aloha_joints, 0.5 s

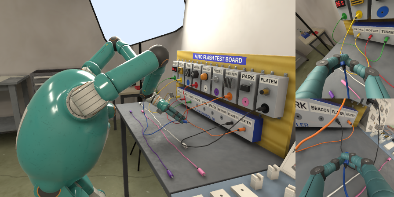R joints 140 22 -118 106 -102 93 36, 517 -81 87, 62 -58 -52, -46 -81 36, 0, tips 0 -9 144, 12 -1 143, -12 15 147. L joints 150 67 -121 131 -110 100 20, 491 299 205, 55 65 -53, 55 -76 -36, 0, tips 0 8 144, 12 1 143, -12 -15 147. Torso joints 422. Base. Camera 44 -977 462, 30 92 -25, 95 -31 -2
[2.626, 1.177, -2.112, 2.290, -1.925, 1.737, 0.347, 0.00, 0.000, 0.008, 0.144, 0.012, 0.001, 0.143, -0.012, -0.015, 0.147, 2.451, 0.381, -2.066, 1.844, -1.773, 1.630, 0.635, 0.00, 0.000, -0.009, 0.144, 0.012, -0.001, 0.143, -0.012, 0.015, 0.147, 0.422, 0.000, 0.000, 0.000]

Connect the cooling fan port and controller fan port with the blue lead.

[2.576, 1.347, -2.072, 2.245, -2.191, 1.451, -0.046, 0.00, 0.000, -0.010, 0.135, 0.012, 0.010, 0.138, -0.012, 0.007, 0.137, 2.465, 0.341, -2.049, 1.720, -1.981, 1.439, 0.371, 0.00, 0.000, 0.003, 0.139, 0.012, -0.006, 0.141, -0.012, -0.003, 0.139, 0.421, 0.000, 0.000, 0.000]
